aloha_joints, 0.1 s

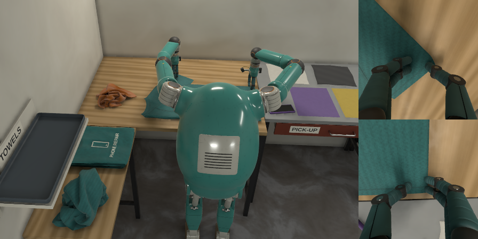R joints 107 61 -83 80 96 -80 40, 597 -227 818, 0 0 -100, 100 3 0, 25, tips 0 -22 145, 12 21 147, -12 20 147. L joints 104 41 -64 31 -99 89 24, 697 276 818, 0 0 -100, 98 21 0, 27, tips 0 23 145, 12 -21 146, -12 -21 146. Torso joints 386. Base. Camera -1319 87 2074, 77 6 -63, 8 -100 0
[1.822, 0.714, -1.114, 0.542, -1.725, 1.555, 0.423, 0.21, 0.000, 0.023, 0.145, 0.012, -0.021, 0.146, -0.012, -0.021, 0.146, 1.870, 1.061, -1.445, 1.395, 1.668, -1.398, 0.706, 0.20, 0.000, -0.022, 0.145, 0.012, 0.021, 0.147, -0.012, 0.020, 0.147, 0.386, 0.000, 0.000, 0.000]

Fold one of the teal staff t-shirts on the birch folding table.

[1.817, 0.714, -1.115, 0.549, -1.726, 1.550, 0.427, 0.15, 0.000, 0.018, 0.145, 0.012, -0.017, 0.146, -0.012, -0.018, 0.146, 1.866, 1.059, -1.447, 1.394, 1.667, -1.394, 0.706, 0.13, 0.000, -0.017, 0.145, 0.012, 0.016, 0.147, -0.012, 0.016, 0.147, 0.385, 0.000, 0.000, 0.000]
